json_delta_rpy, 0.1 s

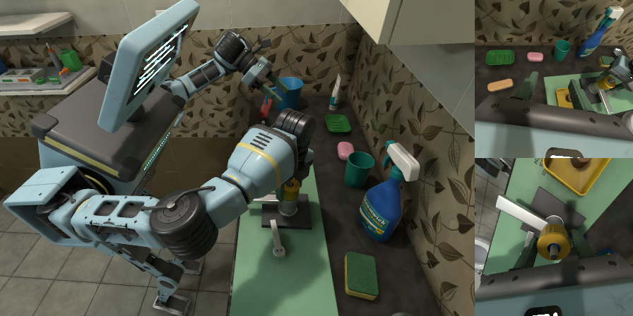R 570 -37 113, 0 0 -100, 62 78 0, 62. L 517 222 260, 77 -16 -61, -20 -98 0, 60. Base. Camera 572 -519 662, -21 72 -67, 97 22 -7

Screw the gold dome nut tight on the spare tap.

{"right": {"rotation": {"roll": 0.0, "pitch": 0.0, "yaw": 7.8}}}
